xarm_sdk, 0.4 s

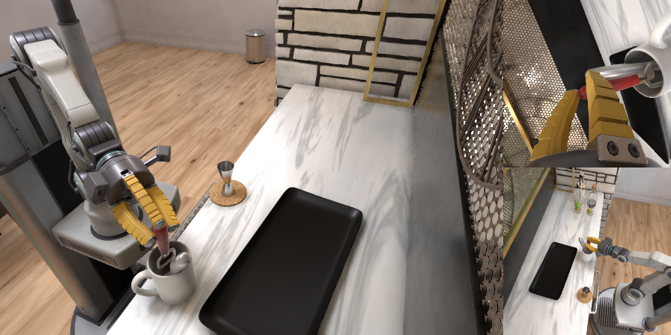R 434 -184 1095, 87 -43 -25, -21 14 -97, 24. Camera 712 -431 1489, -32 71 -62, 92 39 -3
arm.set_servo_cartesian([433.7, -183.8, 1095.1, -104.4, 1.7, -116.7])
arm.set_gripper_position(205)

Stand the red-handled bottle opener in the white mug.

arm.set_servo_cartesian([430.4, -182.0, 1060.0, -104.7, 1.8, -116.7])
arm.set_gripper_position(126)
